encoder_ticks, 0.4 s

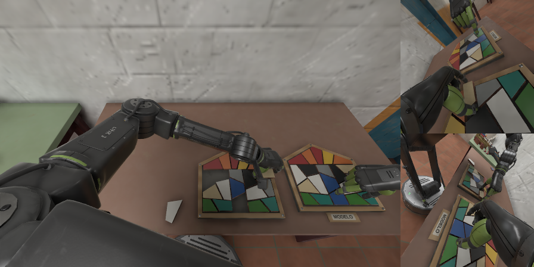R joints 60 71 -73 82 120 -80 -98, 402 -382 81, 0 0 -100, -18 98 0, 44, tips 15 6 125, 15 87 125, 6 44 74, -10 40 66, -21 39 59. L joints 69 13 -100 95 41 -41 41, 416 -132 33, 3 -10 -99, -50 86 -11, 43, tips 15 -7 124, 15 -86 125, 6 -45 63, -10 -42 56, -22 -42 51. Torso joints 464. Base. Camera 95 20 606, 58 19 -79, 31 -95 0
2728,2854,1219,2980,3411,1143,936,44,15,6,125,15,87,125,6,44,74,-10,40,66,-21,39,59,2829,2195,914,3128,2519,1586,2515,43,15,-7,124,15,-86,125,6,-45,63,-10,-42,56,-22,-42,51,464,0,0,2048

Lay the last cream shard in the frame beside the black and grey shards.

2728,2854,1219,2979,3411,1142,935,44,15,7,124,15,88,125,6,44,74,-10,40,66,-21,39,58,2856,2172,904,3110,2579,1557,2495,44,15,-7,124,15,-86,126,6,-44,73,-10,-41,64,-22,-40,56,464,0,0,2048
